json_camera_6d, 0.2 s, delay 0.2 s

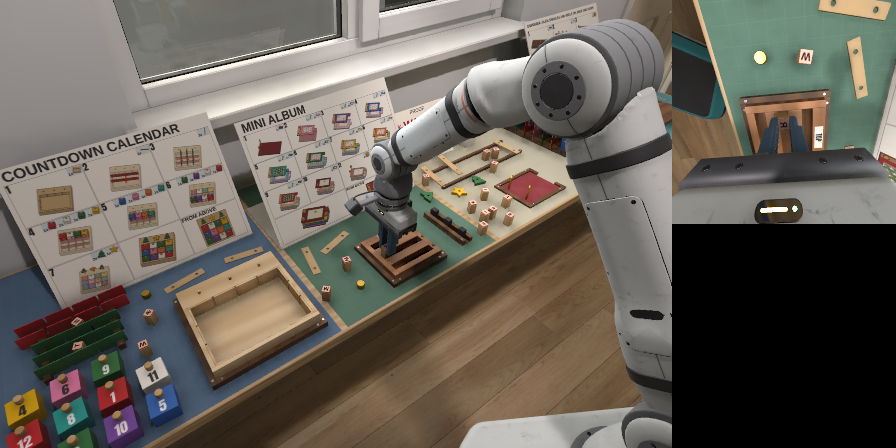R 112 48 900, 2 75 66, -55 -54 64, 15. Base. Camera 1416, -3 -76 -65
{"arm": {"position": [0.112, 0.048, 0.900], "rotation": [-0.834, 0.378, -0.403, -0.552, -0.537, 0.638], "gripper": 0.015}, "base": [0.000, 0.000, 0.000]}

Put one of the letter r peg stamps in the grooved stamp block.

{"arm": {"position": [0.111, 0.057, 0.907], "rotation": [-0.834, 0.378, -0.403, -0.552, -0.537, 0.638], "gripper": 0.007}, "base": [0.000, 0.000, 0.000]}
